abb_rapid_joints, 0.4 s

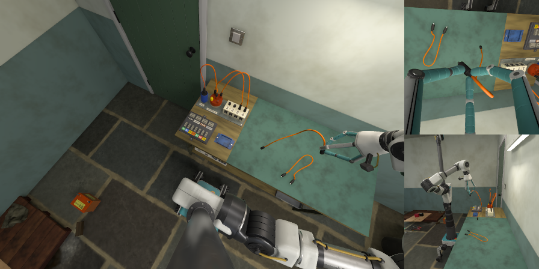R joints 146 73 -107 115 124 -101 -13, 438 -337 449, 12 21 -97, 47 85 25, 12, tips 0 -21 199, 8 0 195, -8 0 195. Torso joints 390. Base. Camera 40 15 1070, 32 18 -93, 47 -88 -1
MoveAbsJ [146.5,72.5,-107.3,115.2,124.2,-101.1,-12.9], vmax, fine, tool0;
g_MoveTo 11.8;
Set_thumb [0.0,-20.8,199.3];
Set_index [7.9,0.4,195.4];
Set_middle [-8.2,0.4,194.9];
Set_torso [390.3];
Set_base [0.0,0.0,0.0];

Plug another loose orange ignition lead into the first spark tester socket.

MoveAbsJ [138.7,65.0,-110.0,122.1,122.0,-85.7,-14.6], vmax, fine, tool0;
g_MoveTo 12.2;
Set_thumb [0.0,-19.6,199.1];
Set_index [-9.0,-2.9,189.0];
Set_middle [7.9,-2.4,188.7];
Set_torso [389.4];
Set_base [0.0,0.1,0.0];
